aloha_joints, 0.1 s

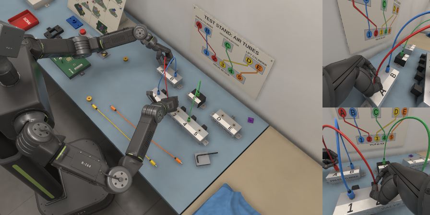R joints 49 40 -60 97 -138 43 -101, 603 -80 69, 11 67 -73, 99 -16 0, 0, tips 15 29 90, 16 46 91, 6 37 60, -9 34 53, -18 33 48. L joints 48 18 -25 62 67 -60 12, 670 100 71, -11 -68 -73, -99 16 0, 0, tips 15 -30 90, 16 -47 92, 5 -37 62, -9 -34 55, -18 -33 50. Torso joints 676. Base. Camera 305 -760 1235, 19 48 -86, 93 -38 -1
[0.832, 0.310, -0.436, 1.077, 1.169, -1.053, 0.208, 0.00, 0.015, -0.030, 0.090, 0.016, -0.047, 0.092, 0.005, -0.037, 0.062, -0.009, -0.034, 0.055, -0.018, -0.033, 0.050, 0.857, 0.703, -1.042, 1.701, -2.402, 0.744, -1.759, 0.00, 0.015, 0.029, 0.090, 0.016, 0.046, 0.091, 0.006, 0.037, 0.060, -0.009, 0.034, 0.053, -0.018, 0.033, 0.048, 0.676, 0.000, 0.000, 0.000]

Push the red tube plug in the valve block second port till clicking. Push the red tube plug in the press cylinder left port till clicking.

[0.830, 0.303, -0.434, 1.048, 1.176, -1.041, 0.181, 0.00, 0.015, -0.031, 0.089, 0.016, -0.045, 0.090, 0.005, -0.036, 0.060, -0.008, -0.034, 0.053, -0.018, -0.033, 0.049, 0.848, 0.696, -1.048, 1.679, -2.406, 0.725, -1.767, 0.00, 0.015, 0.031, 0.090, 0.016, 0.048, 0.092, 0.006, 0.037, 0.062, -0.009, 0.034, 0.055, -0.018, 0.033, 0.050, 0.676, 0.000, 0.000, 0.000]
